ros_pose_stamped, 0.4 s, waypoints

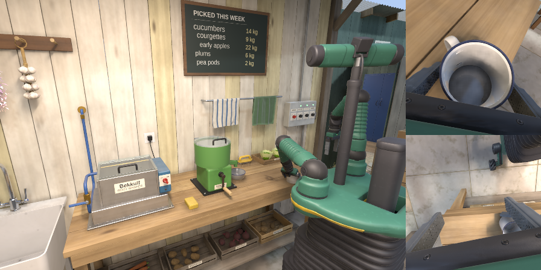R 284 -435 1150, 0 0 -100, 0 100 0, 110. L 489 -322 887, 14 -63 -77, -98 -22 0, 110. Base. Camera -398 1087 1643, 82 -52 -25, -54 -84 -2
right_pose: {position: {x: 0.2841, y: -0.4354, z: 1.1500}, orientation: {x: 0.000, y: -1.000, z: -0.001, w: 0.001}}
right_gripper: {position: 0.1100}
left_pose: {position: {x: 0.4889, y: -0.3216, z: 0.8874}, orientation: {x: 0.733, y: -0.588, z: 0.266, w: 0.213}}
left_gripper: {position: 0.1100}
base: {forward: 0.0000, left: 0.0000, turn_left: 0.000}

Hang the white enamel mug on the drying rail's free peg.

right_pose: {position: {x: 0.2840, y: -0.4353, z: 1.1501}, orientation: {x: 0.000, y: -1.000, z: -0.001, w: 0.001}}
left_pose: {position: {x: 0.4888, y: -0.3214, z: 0.8875}, orientation: {x: 0.733, y: -0.588, z: 0.267, w: 0.213}}
left_gripper: {position: 0.0550}
